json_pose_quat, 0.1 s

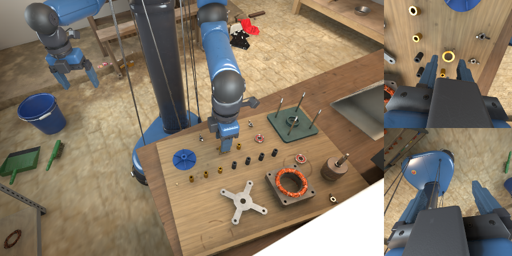R 215 -245 159, 0 0 -100, 0 -100 0, 94. L 429 226 69, 0 0 -100, -98 -21 0, 41. Base. Camera 812 155 635, -62 -3 -79, 3 100 -6
{"right": {"position": [0.215, -0.245, 0.159], "rotation": [0.001, -1.000, 0.000, -0.001], "gripper": 0.094}, "left": {"position": [0.429, 0.226, 0.069], "rotation": [0.001, 0.776, -0.630, 0.002], "gripper": 0.041}, "base": [0.000, 0.000, 0.000]}

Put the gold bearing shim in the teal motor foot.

{"right": {"position": [0.216, -0.245, 0.159]}, "left": {"position": [0.429, 0.223, 0.043], "rotation": [0.000, 0.777, -0.630, 0.002]}}
